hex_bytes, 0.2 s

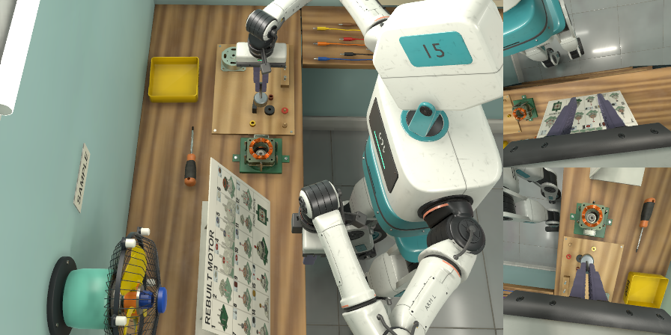R 19 1414 996, 0 100 0, -100 0 3, 7. L 121 1295 473, 0 100 0, -2 0 -100, 51. Base. Camera 1578, 0 89 46, 100 1 0

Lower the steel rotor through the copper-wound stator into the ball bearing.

A637EE7E3800800800FFF8008008008008008009A5800800800
